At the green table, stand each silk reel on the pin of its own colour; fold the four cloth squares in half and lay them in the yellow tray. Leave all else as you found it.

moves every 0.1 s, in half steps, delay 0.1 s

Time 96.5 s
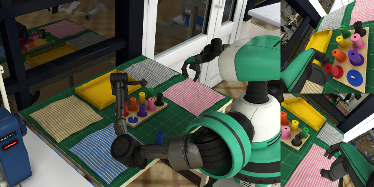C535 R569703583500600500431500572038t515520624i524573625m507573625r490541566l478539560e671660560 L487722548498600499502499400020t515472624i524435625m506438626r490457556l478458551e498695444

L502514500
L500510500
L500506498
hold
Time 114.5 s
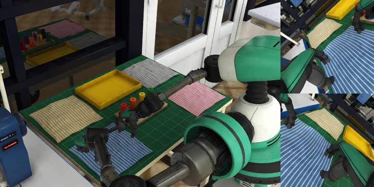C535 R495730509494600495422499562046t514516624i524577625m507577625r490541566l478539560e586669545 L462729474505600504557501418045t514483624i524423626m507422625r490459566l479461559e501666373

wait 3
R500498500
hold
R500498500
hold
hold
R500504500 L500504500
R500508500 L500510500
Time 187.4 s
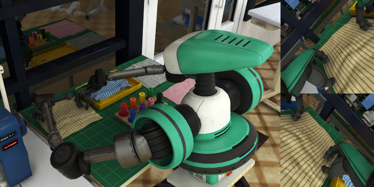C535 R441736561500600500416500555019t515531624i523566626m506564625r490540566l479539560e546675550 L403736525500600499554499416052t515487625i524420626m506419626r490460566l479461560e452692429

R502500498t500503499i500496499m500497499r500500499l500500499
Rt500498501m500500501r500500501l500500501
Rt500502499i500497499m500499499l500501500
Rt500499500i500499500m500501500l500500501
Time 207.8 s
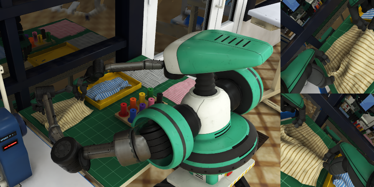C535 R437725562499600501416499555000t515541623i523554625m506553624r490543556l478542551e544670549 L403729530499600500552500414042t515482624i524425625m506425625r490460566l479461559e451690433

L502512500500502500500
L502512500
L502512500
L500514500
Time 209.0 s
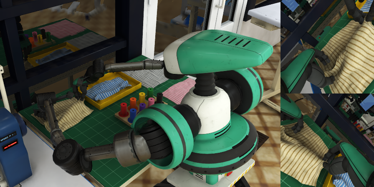C535 R437725562499600501416499555000t515541623i523554625m506553624r490543556l478542551e544670549 L403737530499600500551500414042t515482624i524425625m506425625r490460566l479461559e453693434

L500502500
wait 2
Lt500496500i500502500m500503500
Lt500495500i500504500m500505500
hold
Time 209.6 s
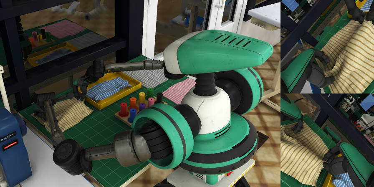C535 R437725562499600501416499555000t515541623i523554625m506553624r490543556l478542551e544670549 L403737530499600500551500414040t515481625i524426625m506426625r490460566l479461559e453693434

L500502500t500494500i500504500m500504500
Lt500497499i499500500m500501500
Lt500492498i500502500m500503499r500500498l500500499
R500500500 Lt501489498i500503500m500504499r500500497l500500497
hold
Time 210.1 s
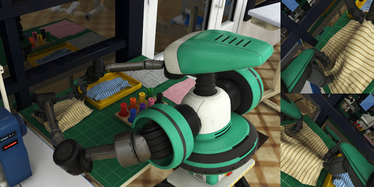C535 R437725562499600501416499555000t515541623i523554625m506553624r490543556l478542551e544670549 L404737530499600500551500414032t515478624i523429625m506431625r490460565l479461559e453693434

Li500503499r500500497l501500497
Lt500497500i500504500m500502500r500500497
Lt500499500l500499498
L500500500t499501500i500502500r500500497l500500498
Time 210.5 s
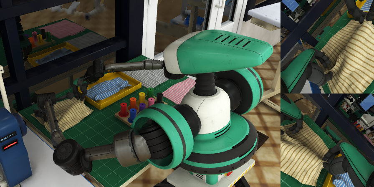C535 R437725562499600501416499555000t515541623i523554625m506553624r490543556l478542551e544670549 L403737530499600500551501414020t516469623i524432625m506435624r490460561l479460555e453693434

Lt499502501i500502500r500499498l500499499
Lr500499500
Lt500502501m500500501r500499502l500500502
Lr500500503
L500502498500500500500l500501502
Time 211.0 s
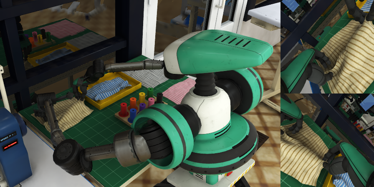C535 R437725562499600501416499555000t515541623i523554625m506553624r490543556l478542551e544670549 L403737530499600500551501414021t515470624i524432626m506436625r490459560l479459554e453693434

L502502498505500503500r500500502l500501502
L502502498509500505500
L502500498507500503500r500500502
Li500501500l501500501
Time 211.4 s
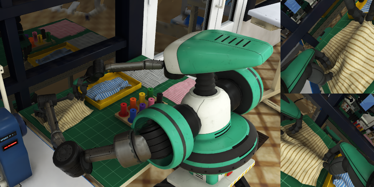C535 R437725562499600501416499555000t515541623i523554625m506553624r490543556l478542551e544670549 L403737530497600504551504414020t515470624i524434625m506436625r490459563l478461557e453694432

Lt500506501i500497500m500495500r500500502l500500502
Lt500507501i500497500l500500502
Lt500508501r500500502
Lt500500501i500504500m500504500r500501501
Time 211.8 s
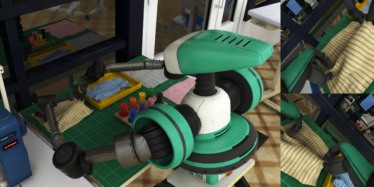C535 R437725562499600501416499555000t515541623i523554625m506553624r490543556l478542551e544670549 L403737530497600504551505414024t515471624i524431625m506432625r490459565l478461559e453694431

Lt500497501i500505500
Li500505500m500505500
Lt500497499m500501499
R500500500 Lt501492498i499504499m500504499r500499498l501500498
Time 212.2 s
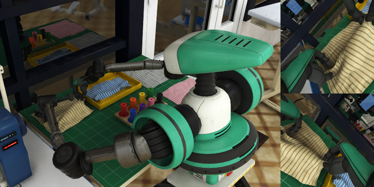C535 R438725562499600501416499555000t515541623i523554625m506553624r490543556l478542551e544670549 L404737530497600504551505414019t515470625i524436626m506436625r490460566l478461559e453694431

Lt500499500i500501500m500501500r499500500l501500500
Lt500499500l500500501
Lr500500501
hold
hold
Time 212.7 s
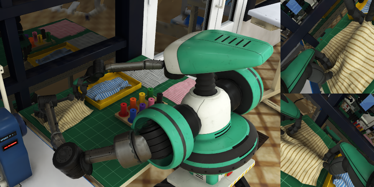C535 R438725562499600501416499555000t515541623i523554625m506553624r490543556l478542551e544670550 L404737530497600504551505414015t515468624i524438625m506438625r490460566l478461560e453694431

L498498500495498497500t500504500i500496500m500496500
L496492501491496495500t500511500i500491500m500491500
L498488500493498497500t500519500i500486500m500486500
L500488500t500518500i500484500m500484500
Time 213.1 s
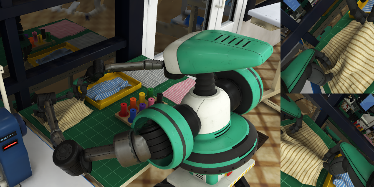C535 R437725562499600501416499555000t515541623i523554625m506553624r490543556l478542551e544670550 L403736530499600500553501415028t515475624i524431625m506431625r490460566l478461560e453693433

L500490500t500515500i500485500m500484500
Lt500508500i500490500m500490500
hold
L500498500
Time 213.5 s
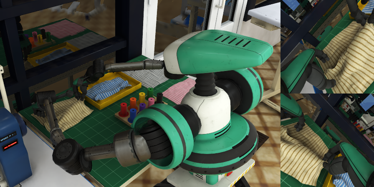C535 R437725562499600501416499555000t515541623i523554625m506553624r490543556l478542551e544670550 L403735530499600500552500415063t515492624i524414626m506414625r490460566l478461560e452693434

hold
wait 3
L502502500
L502504500
L500504500
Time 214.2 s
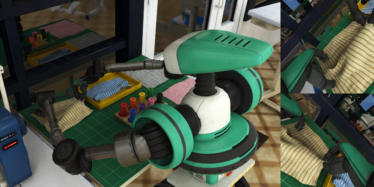C535 R437725562499600501416499555000t515541623i523554625m506553624r490543556l478542551e544670550 L403735530499600500552500415064t515493624i524414626m506414625r490460566l478461560e452693434

L500504500
L500504500
L500506500
hold
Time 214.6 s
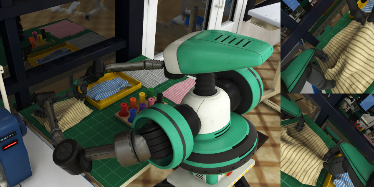C535 R437725562499600501416499555000t515541623i523554625m506553624r490543556l478542551e544670550 L403736530499600500552500415064t515493624i524414626m506414625r490460566l478461560e453693434

L502504498
L502504498
L500502500
hold
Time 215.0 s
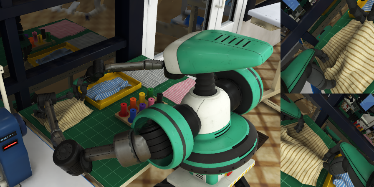C535 R438725562499600501416499555000t515541623i523554625m506553624r490543556l478542551e544670550 L403737530499600500552500415064t515493624i524414626m506414625r490460566l478461560e453693434

L500502500
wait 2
Lt500496500i500502500m500503500
L500502502t500494500i500504500m500505500
L498502502
L498502502t500495500i500504500m500505500
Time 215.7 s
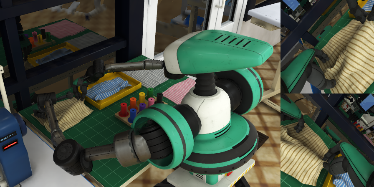C535 R438725562499600501416499555000t515541623i523554625m506553624r490543556l478542551e544670550 L403737530499600500552500415059t515491624i524416626m506417625r490460566l478461560e453693434

L498502502t500498500i500501500m500501500
L498502502t500493500i500503500m500502500r500500498l501500498
Lt501490500i500504500m500503500r500500497
Lm500503500l501500497
